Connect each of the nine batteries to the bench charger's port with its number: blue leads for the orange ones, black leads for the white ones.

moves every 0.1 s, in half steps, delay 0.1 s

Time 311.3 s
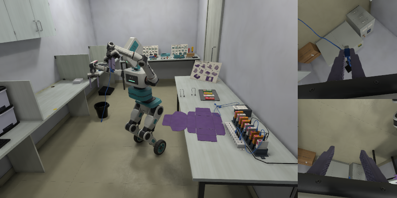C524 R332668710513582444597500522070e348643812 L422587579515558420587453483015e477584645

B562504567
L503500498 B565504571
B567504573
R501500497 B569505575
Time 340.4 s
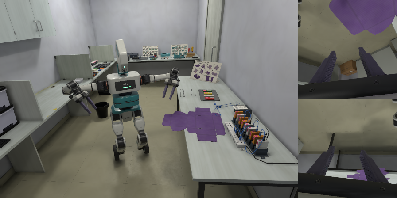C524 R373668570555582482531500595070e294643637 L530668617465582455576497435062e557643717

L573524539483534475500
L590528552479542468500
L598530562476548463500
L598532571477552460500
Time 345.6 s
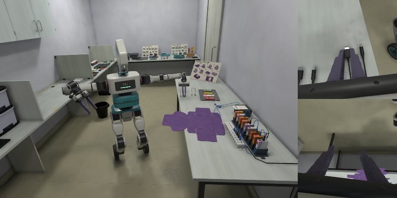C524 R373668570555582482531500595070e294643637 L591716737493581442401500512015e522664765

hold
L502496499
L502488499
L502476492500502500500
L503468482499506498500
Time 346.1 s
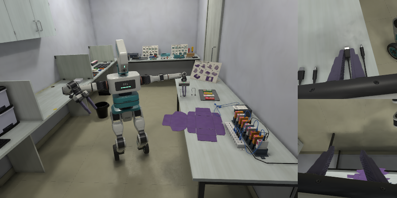C524 R373668570555582482531500595070e294643637 L592714737493582443401500512015e522663765

L510462465500512496500e517494490
L515458445498518492500
L519460425496524489500
L521460407495530487500
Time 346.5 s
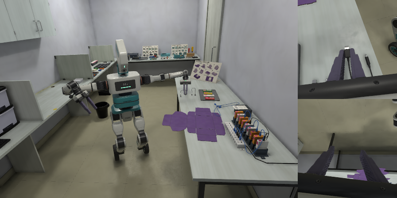C524 R373668570555582482531500595070e294643637 L594706728491581443403505523015e525662764

L522464390494536485500
L523466379492540482500e556490452
L518464374493542479500e554490449
L512458376494542478500e550486446
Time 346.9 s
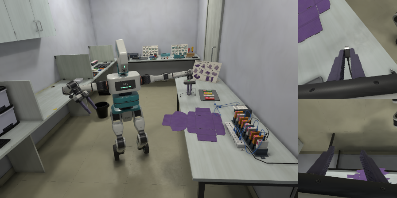C524 R373668570555582482531500595070e294643637 L599698703484580442415518549015e535659756

L506452377494542478500e546482444
L500448380493540476500e545482442
L494444381492540474500
L488440382492540474500
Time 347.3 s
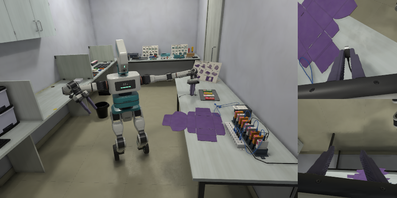C524 R373668570555582482531500595070e294643637 L600687676481581445439534571015e546655743

L481436386492540474500
L477434391494540473500
L472430394495540471500
L465426398495540471500
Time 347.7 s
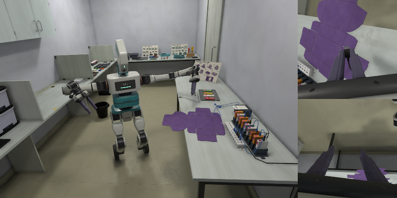C524 R373668570555582482531500595070e294643637 L596673651480583448472546584015e553649730

L458424402495540471500
L454422407494538469500
L449420411494538469500
L442418415496538468500e502454435
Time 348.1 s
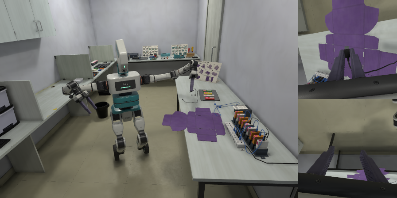C524 R373668570555582482531500595070e294643637 L585654627485586450514552584015e558639710

L436418421496538465500
L432416426495538464500
L426418432496536465500
L420418437497536463500
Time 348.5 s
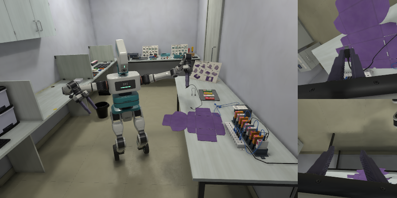C524 R373668570555582482531500595070e294642637 L570636611494587452550544574015e556628696

L417418444496536461500
L413420448498536460500
L409422453499534459500
L404424458499534459500e456430459
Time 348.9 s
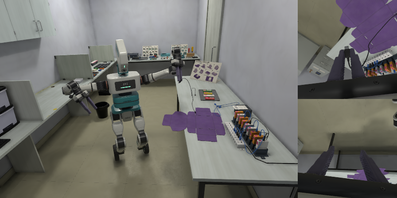C524 R373668570555582482531500595070e294642637 L553620600506587450577528558015e552619686

L399426464498534457500e449422476
L396430472499534454500e442422480
L392434477501532453500e435422484
L390438480502532451500e428426483
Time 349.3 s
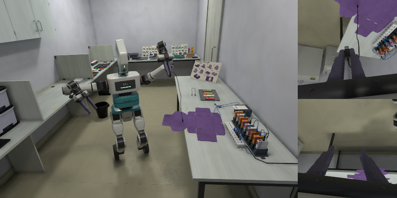C524 R373668570555582482531500595070e294643637 L531604593523582448593497536015e541603678

L386442487502530448500e425436481
L387448491502528448500
L392456493503526450500
L401464497504524454500
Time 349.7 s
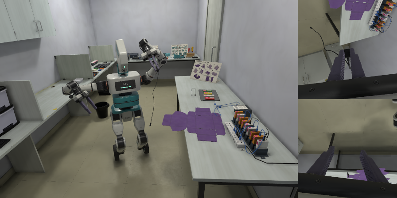C524 R373668570555582482531500595070e294643637 L506592590541571443590460515015e524588674

L417472499501518462500
L434478501501514469500
L456486500501510478500
L472492500502506487500
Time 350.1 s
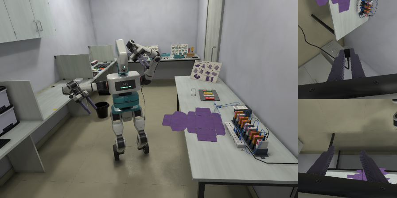C524 R373668570555582482531500595070e294643637 L489586590551559438577436503015e510581671

hold
hold
L500500500500500500500
hold
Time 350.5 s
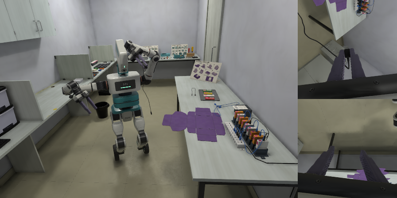C524 R373668570555582482531500595070e294643637 L487585590553558437574433501015e507580670

L500500500
hold
B502500498
B507500490
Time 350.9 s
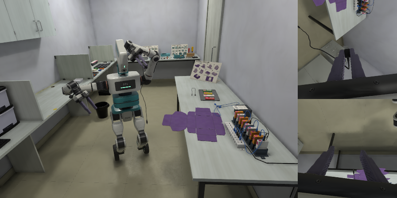C524 R373668570555582482531500595070e294643637 L487585590553558438574433501015e506580670

B516500477
R499502498 L498502497 B526499462
R499502498 B535498450
R497502499 B541498440
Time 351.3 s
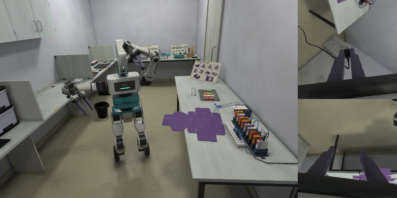C524 R362668566552582476541500591070e291643640 L477585573545558432574433493015e505580650

B546497433
L499500498 B548497429
B548497429
B546497432
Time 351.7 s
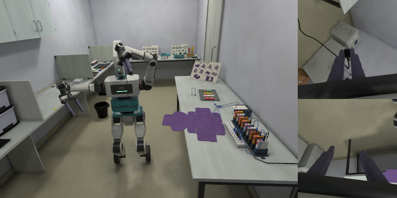C524 R339668560546582466560500580070e286643649 L453586542530558424571433477015e497580613

L499498503 B543497437
B537498446
B529499458
B519499471
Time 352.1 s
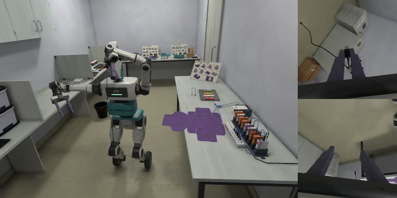C524 R322668559541582459571500570070e283643654 L432586524518558421566433466015e488580589

L504498502 B509500485
R502498499 L505498504 B504500498
B506500508
B512500516
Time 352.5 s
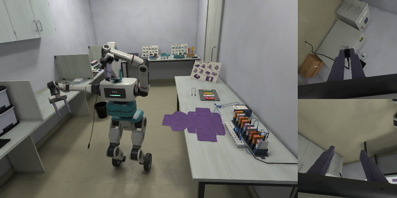C524 R318667559539582458574500568070e282643656 L427585520515557420565433464015e483580580

B519501524
B525501531
B531501538
R502502499 B536501545
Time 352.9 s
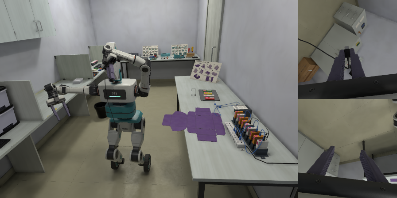C524 R325667539543582462567500574070e280643631 L438585511523558422568433471015e488580576

L501502497 B541502552
L503502498 B545502558
B549503563
R501500497 B553503567
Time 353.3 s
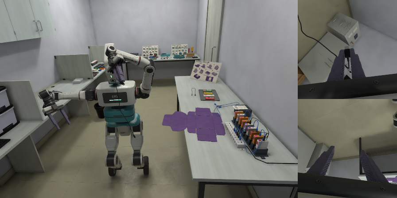C524 R340668509548582469555500584070e281643600 L455585498534558426572433481015e494580571

B557504571
L502500499 B559504575
B561505579
R503498501 B563505581
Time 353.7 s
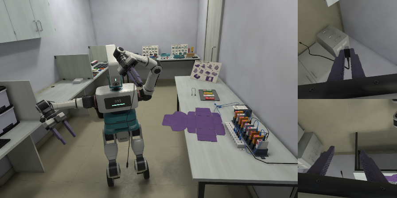C524 R370668468554582480535500594070e291642546 L484585484550558435574433498015e506580564

B564505581
B564505581
B564505582
B563505581
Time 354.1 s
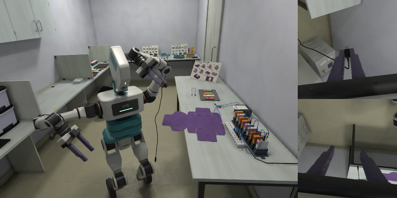C524 R413668433557582494510499599070e318642488 L520585477565558450572433516015e521580560

B561504579
B560504576
B557504573
B554504569
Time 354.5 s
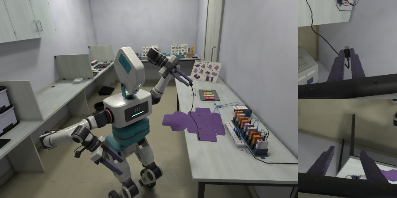C524 R461668410557582508486499599070e356642441 L555585478575558467566433533015e536580559

B551503565
B547502560
R497500499 B542502554
B537502547
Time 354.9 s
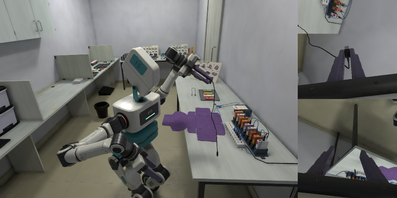C524 R504668401554582519467499594070e396642409 L582586486580558482559433545015e548580562

L498498501 B532501541
B526500534
B520500526
B515500518
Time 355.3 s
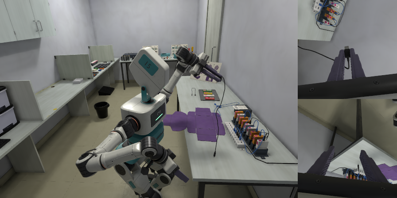C524 R530668399551582525456500590070e424642394 L598586493581558492553433552015e556580564

B509500511
R497500499 L499500498
hold
hold
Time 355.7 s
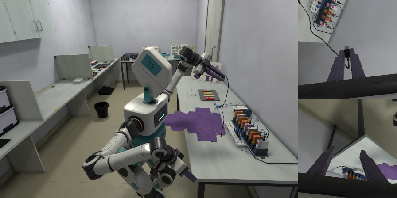C524 R535668399551582527454500589070e433643390 L601585494581558494552433553015e558580565

R500500500 L500500500
hold
hold
hold
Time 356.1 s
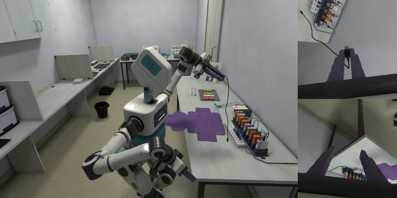C524 R535668399551582527454500589070e432643390 L601585494581558494552433553015e558580565

hold
hold
hold
hold
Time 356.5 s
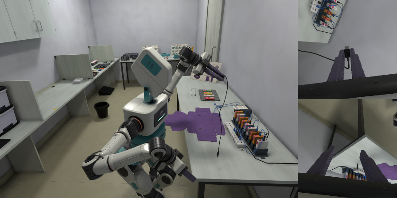C524 R535668399551582527454500589070e432643390 L601585494581558494552433553015e558580565

hold
hold
hold
hold
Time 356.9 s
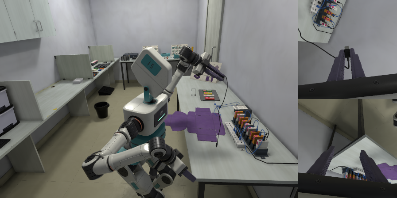C524 R535668399551582527454500589070e432643390 L601585494581558494552433553015e558580565

hold
L506512506497496499500
L512528514492494498500
L526550525485488497500e513508543
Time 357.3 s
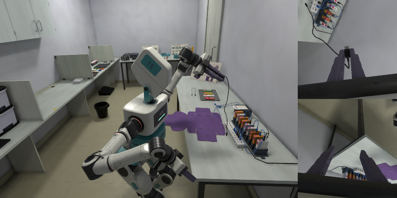C524 R535668399551582527454500589070e432643390 L602587495582557494550434556015e558580565

L536570535480482498500e516512553
L544588544478480499500
L549602550476478498500
L550606552473476497500
